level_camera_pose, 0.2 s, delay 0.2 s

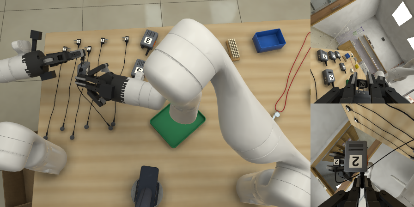R -207 724 319, -94 19 29, -12 61 -78, 7. L -237 719 405, 97 -10 21, 3 -86 -51, 23. Camera 922, 0 95 33, 100 0 0
R448681330406519529488561422007 L441680351597490521503414449023

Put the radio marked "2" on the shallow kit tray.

R448681331407518531487563423000 L441681350598491520503414449014
